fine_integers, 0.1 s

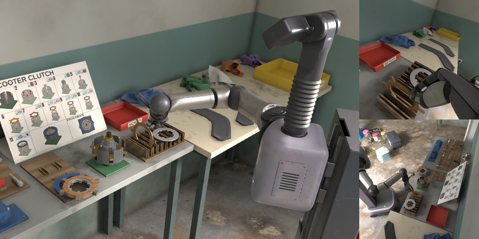R 514 -375 133, 50 -14 -85, -45 -88 -12, 0, tips 13 32 104, 15 43 106, 6 36 58, -8 34 52. Base. Camera 219 1015 919, 12 -88 -47, -98 -18 10
51419,-37473,13349,29147,-7534,8444,0,1296,3188,10448,1498,4335,10552,554,3635,5842,-819,3371,5246,0,0,0

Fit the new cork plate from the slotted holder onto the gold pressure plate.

51406,-37527,15894,29146,-7531,8446,0,1363,4327,10055,1613,3219,10107,554,3632,5702,-819,3371,5106,-14,1,-2
